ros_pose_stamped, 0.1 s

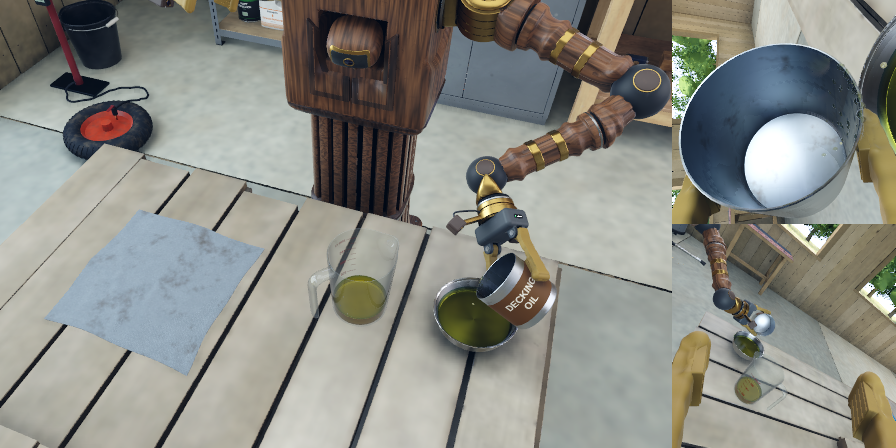R 336 -184 1183, 21 96 -16, 91 -14 39, 100. L 500 416 877, 85 44 -29, -5 -46 -88, 91. Camera 1131 336 1624, -64 -24 -73, -35 94 0
right_pose: {position: {x: 0.3365, y: -0.1835, z: 1.1832}, orientation: {x: -0.485, y: -0.587, z: -0.576, w: 0.297}}
right_gripper: {position: 0.1000}
left_pose: {position: {x: 0.5003, y: 0.4161, z: 0.8773}, orientation: {x: -0.754, y: 0.272, z: -0.405, w: 0.440}}
left_gripper: {position: 0.0910}

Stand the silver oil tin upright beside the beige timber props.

right_pose: {position: {x: 0.3365, y: -0.1837, z: 1.1832}, orientation: {x: -0.485, y: -0.587, z: -0.576, w: 0.297}}
left_pose: {position: {x: 0.5065, y: 0.3794, z: 0.9095}, orientation: {x: -0.780, y: 0.268, z: -0.418, w: 0.381}}
left_gripper: {position: 0.0700}
